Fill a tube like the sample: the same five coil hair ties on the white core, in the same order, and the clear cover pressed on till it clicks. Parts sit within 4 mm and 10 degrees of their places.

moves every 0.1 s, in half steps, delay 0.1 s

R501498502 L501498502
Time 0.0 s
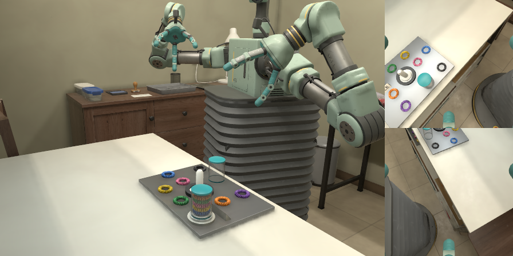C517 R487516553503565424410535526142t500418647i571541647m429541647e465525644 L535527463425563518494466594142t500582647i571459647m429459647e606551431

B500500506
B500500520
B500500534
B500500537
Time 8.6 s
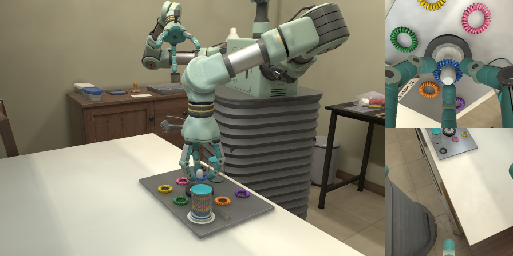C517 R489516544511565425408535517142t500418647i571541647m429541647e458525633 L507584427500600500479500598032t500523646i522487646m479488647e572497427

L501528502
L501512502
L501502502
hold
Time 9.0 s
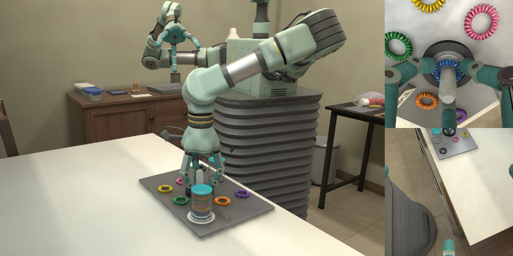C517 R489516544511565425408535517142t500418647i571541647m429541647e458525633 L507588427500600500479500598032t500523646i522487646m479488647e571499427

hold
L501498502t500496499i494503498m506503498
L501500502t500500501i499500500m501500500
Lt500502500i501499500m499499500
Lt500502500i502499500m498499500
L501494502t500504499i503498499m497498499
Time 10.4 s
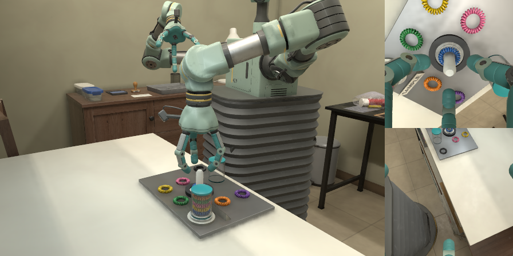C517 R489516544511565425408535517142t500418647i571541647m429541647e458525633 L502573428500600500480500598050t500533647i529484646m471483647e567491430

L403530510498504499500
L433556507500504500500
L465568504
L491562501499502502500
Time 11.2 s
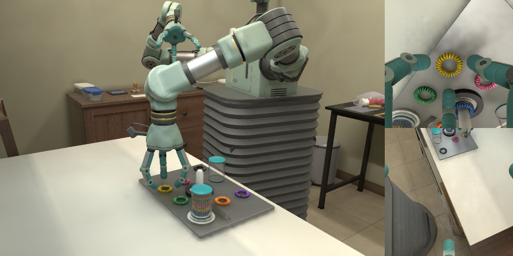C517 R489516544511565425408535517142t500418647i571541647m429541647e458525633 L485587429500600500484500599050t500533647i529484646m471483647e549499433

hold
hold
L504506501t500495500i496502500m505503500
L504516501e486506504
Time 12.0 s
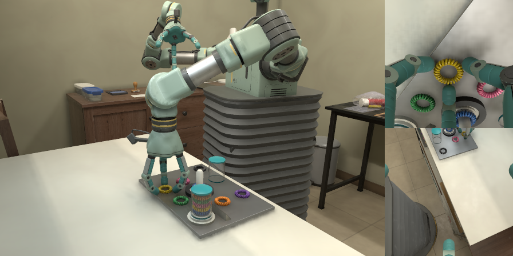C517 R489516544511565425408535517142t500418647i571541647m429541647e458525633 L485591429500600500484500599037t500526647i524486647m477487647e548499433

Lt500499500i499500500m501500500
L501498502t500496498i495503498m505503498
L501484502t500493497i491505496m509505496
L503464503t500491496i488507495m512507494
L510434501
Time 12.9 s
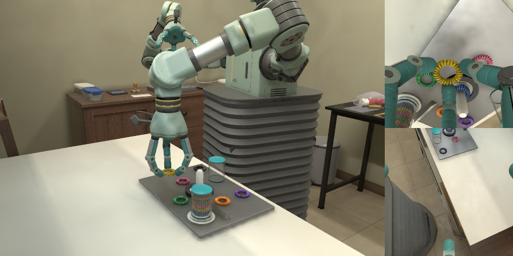C517 R489516544511565425408535517142t500418647i571541647m429541647e458525633 L489578429500600500484500599032t500523646i522487646m479488646e555491433

L583484496e579502480
L566500497
L546504500
L525502501
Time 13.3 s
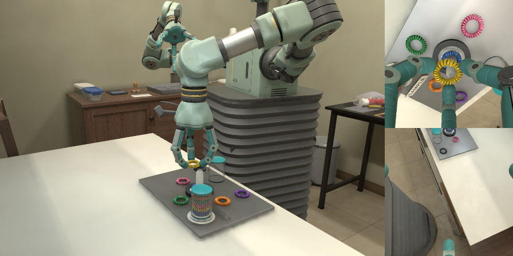C517 R489516544511565425408535517142t500418647i571541647m429541647e458525633 L505573427500600500484500599032t500523646i522487646m479488646e572490429

hold
hold
hold
hold
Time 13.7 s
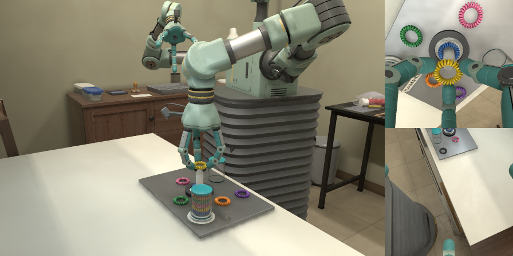C517 R489516544511565425408535517142t500418647i571541647m429541647e458525633 L506574427500600500484500599032t500523646i522487646m479488646e573490429

L503508503
L503522505
L503540505
L501550502
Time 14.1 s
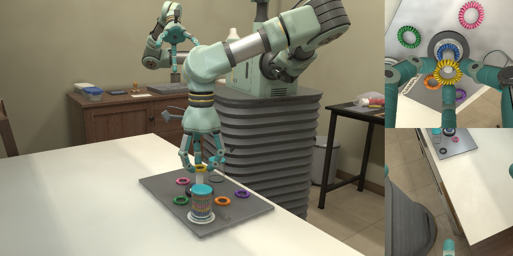C517 R489516544511565425408535517142t500418647i571541647m429541647e458525633 L507578427500600500484500599032t500523646i522487646m479488646e572492428

L501548502
L501538502
L501520502
hold
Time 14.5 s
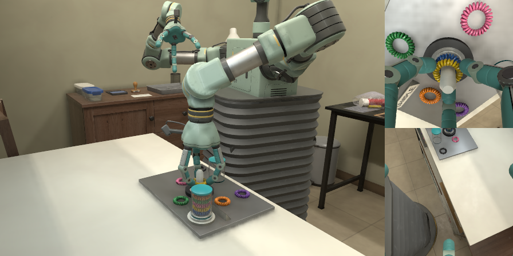C517 R489516544511565425408535517142t500418647i571541647m429541647e458525633 L507586427500600500484500599032t500523646i522487646m479488646e570495428

hold
hold
Lt500496499i494503498m506503498
L501498502t500499500i499500500m501500500
Lt500502500i501499500m499499500
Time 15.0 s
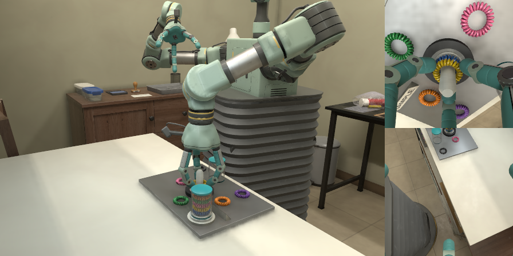C517 R489516544511565425408535517142t500418647i571541647m429541647e458525633 L507586427500600500484500599034t500524647i523487647m479488646e570495428

Lt500503500i502499500m498499500
L501494502t500504500i503498500m497498500
L501490502t500507500i506497500m494497500
L501474502500498500500t500506500i504498500
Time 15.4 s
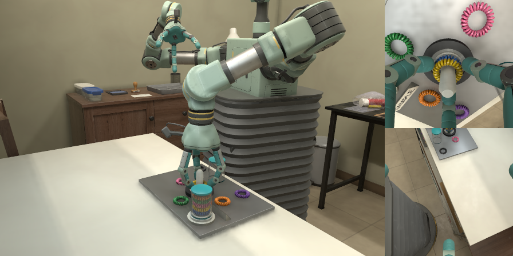C517 R489516544511565425408535517142t500418647i571541647m429541647e458525633 L507586427500600500484500599042t500528647i526485647m475486647e570495428

L498456506500494500500
L488432517500488500500t500502500m498499500
L475424534500482500500
L456452555500476500500e457474518
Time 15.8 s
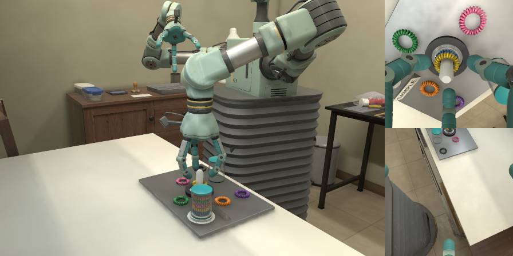C517 R489516544511565425408535517142t500418647i571541647m429541647e458525633 L505576430500600500477500597049t500533647i528484647m471484647e570490430

L446498567500474500500
L458546556500476500500
L475568534500480500500
L491564514500486500500
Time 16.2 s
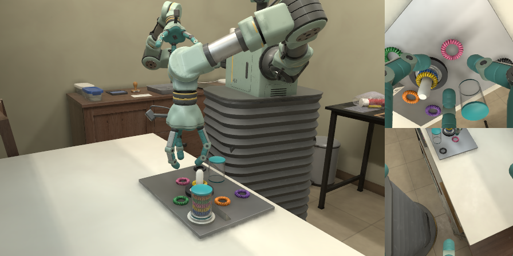C517 R489516544511565425408535517142t500418647i571541647m429541647e458525633 L496581440500600500463501593050t500533647i528484647m471484647e560491432

L499548504
L502524501499496502500
hold
hold
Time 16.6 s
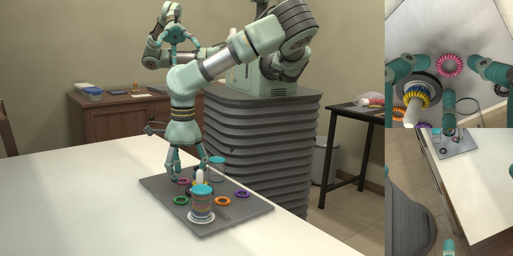C517 R489516544511565425408535517142t500418647i571541647m429541647e458525633 L496588440500600500459500591050t500533647i528484647m471484647e557494431

hold
L501508502t500495500i496502500m505502500
L501516502
L501520502t500495500i496502500m504502500
L502512501t500495500i496503500m504503500
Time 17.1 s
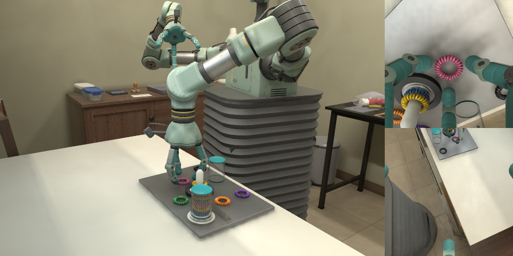C517 R489516544511565425408535517142t500418647i571541647m429541647e458525633 L496590440500600500459500591042t500529647i525485647m475485647e556495431

L501506502t500495500i496503500m504503500
Lt500495500i496502500m504503500
Lt500500499i498501500m501500500
L502498501t500497498i495502498m504503498
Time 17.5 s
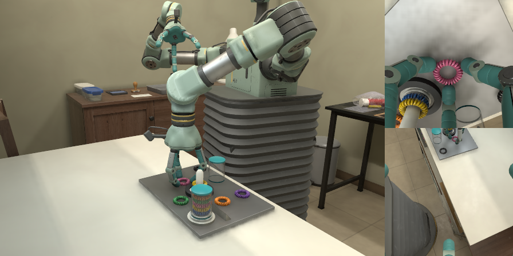C517 R489516544511565425408535517142t500418647i571541647m429541647e458525633 L496591440500600499459500591035t500524647i523487647m477487647e556495431

L504480501502504501500t500494497i491505496m508505496
L504456499502508501500t500491497i489507495m512507495
L511420493500514500500e529468502
L520400481500520500500i490506496m511506496e541462502
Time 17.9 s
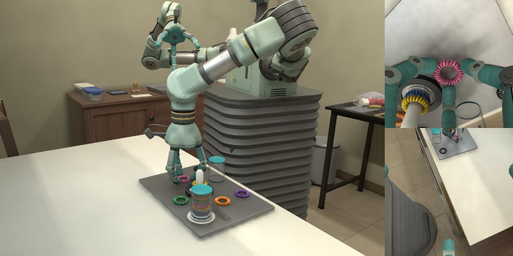C517 R489516544511565425408535517142t500418647i571541647m429541647e458525633 L496587440500600500462500592033t500524646i521488646m478487646e559492431

L540416460500524500500i490505496e558474495
L551448442500524500500m510507496e562492490
L551482444500518500500
L538498457
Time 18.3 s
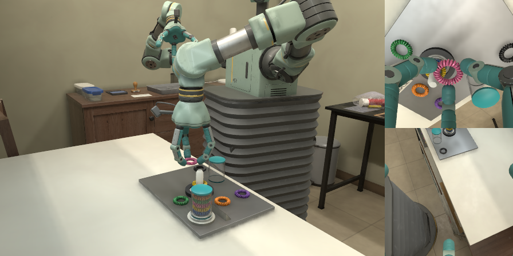C517 R489516544511565424408535517142t500418647i571541647m429541647e458525633 L503573431499600500475500597033t500524646i521488646m479487646e571490429

L521502479499504498500
hold
L501498502
L501498502
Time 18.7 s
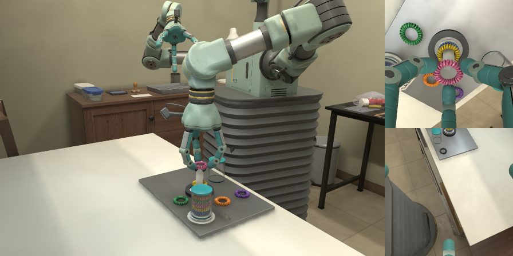C517 R489516544511565425408535517142t500418647i571541647m429541647e458525633 L507574427500600500478500598033t500524646i521488646m478488646e573490429

hold
L502498501
L501506502
L501518504
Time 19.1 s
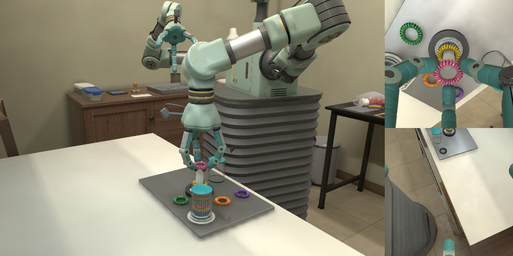C517 R489516544511565425408535517142t500418647i571541647m429541647e458525633 L507574427500600500478500598033t500524646i521488646m478488646e573490429

L501532504
L501538504
L501536502
L501528502
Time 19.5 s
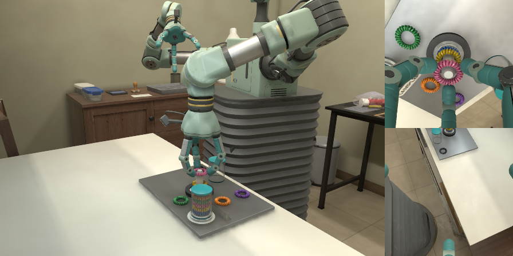C517 R489516544511565425408535517142t500418647i571541647m429541647e458525633 L507581427500600500478500598033t500524646i521488646m478488646e571493428

L501516502
hold
hold
hold
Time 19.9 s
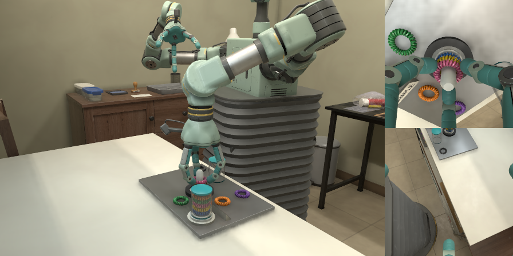C517 R489516544511565425408535517142t500418647i571541647m429541647e458525633 L506584427500600500478500598033t500524646i521488646m478488646e570494428

L501498502t500494498i492504497m508506497
Lt500498499i497501499m503502499
L501500502t500501500i501500500m499500500
L501498502t500502500i502499500m498499500
L501494502t500503500i503498500m497498500
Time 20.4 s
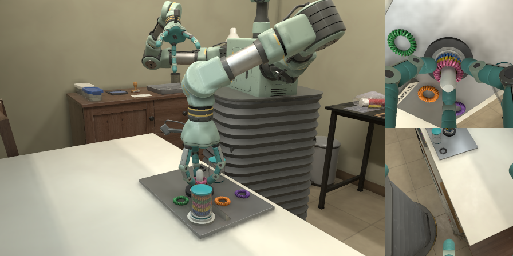C517 R489516544511565425408535517142t500418647i571541647m429541647e458525633 L506584427500600500478500598036t500526646i523487646m477487647e570494428

L501488502t500504500i504498500m497498500
L502470501499502502500t500506500i505497500m496497500
L495456494500504500500
L472456468500508500500
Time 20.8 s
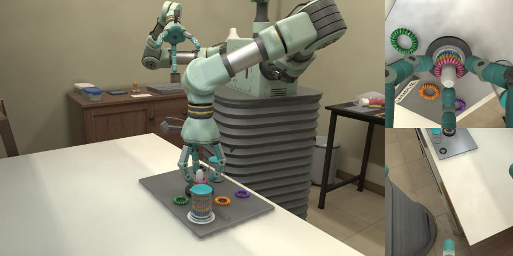C517 R489516544511565425408535517142t500418647i571541647m429541647e458525633 L506580427500600500479500598047t500532646i527485646m473484647e571493428

L447474440500512500500
L441512434500512500500t500501500i501499500m499500500
L451544447500512500500
L475554471e459544498
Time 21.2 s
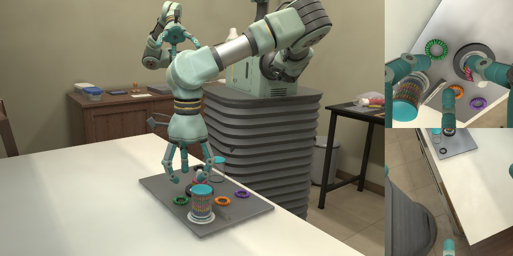C517 R489516544511565425408535517142t500418647i571541647m429541647e458525633 L497581416501600501486499599050t500533646i529484646m472484647e560494430

L491544489498506501500
L502524499
hold
L501500502
